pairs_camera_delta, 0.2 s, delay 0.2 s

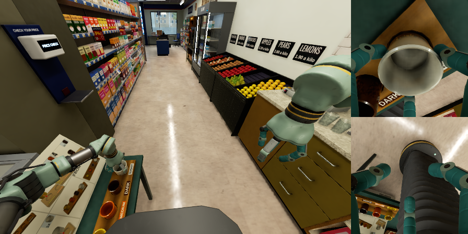R 302 115 379, 0 79 62, 0 62 -79, 60, tips 0 -38 147, 33 19 147, -33 19 146. L -345 315 732, 0 77 64, 9 -64 76, 71, tips 0 45 146, 37 -21 146, -37 -21 146. Base. Head -5 38. Camera 759, 0 -79 -62

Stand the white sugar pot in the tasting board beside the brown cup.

R: position x=+0 y=+0 z=+0 rotation rx=+0.0 ry=+0.1 rz=-0.1 grip=-1 thumb thumb_x=+0 thumb_y=+1 thumb_z=+0 index index_x=+0 index_y=+0 index_z=+0 middle middle_x=+0 middle_y=+0 middle_z=+0 | L: position x=+0 y=+3 z=+1 rotation rx=+0.1 ry=-0.1 rz=+0.0 grip=-14 thumb thumb_x=+0 thumb_y=-1 thumb_z=+0 index index_x=-1 index_y=+1 index_z=+0 middle middle_x=+2 middle_y=+1 middle_z=+0 | base forward=+0 left=+0 turn_left=+0.0
